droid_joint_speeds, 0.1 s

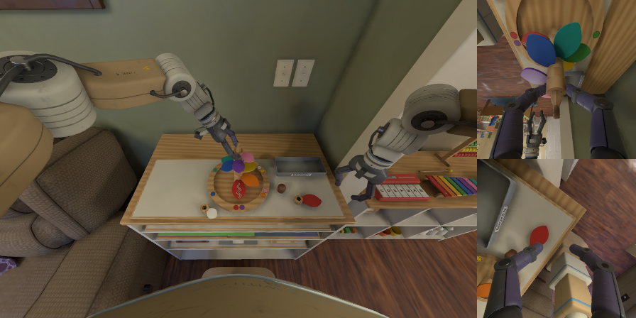R joints 107 51 -118 106 -72 5 -68, 370 -365 163, 0 0 -100, -86 -52 0, 43, tips 0 -30 146, 0 29 147. L joints 100 5 -109 61 -49 31 -21, 490 2 226, 0 -50 -87, 100 1 0, 25, tips 0 21 145, 0 -21 146. Torso joints 627. Base. Head 0 49. Camera 96 -2 634, 66 0 -75, 0 -100 0

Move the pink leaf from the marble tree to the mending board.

[0.00, 0.00, 0.00, 0.00, 0.00, 0.00, 0.00, 0.66, 0.000, 0.000, 0.000, 0.000, 0.000, 0.000, 0.17, 0.02, 0.06, 0.03, -0.12, 0.10, 0.04, 0.92, 0.000, -0.014, 0.000, 0.000, 0.009, 0.002, 0.000, 0.000, 0.000, 0.00, 0.00, 0.00]
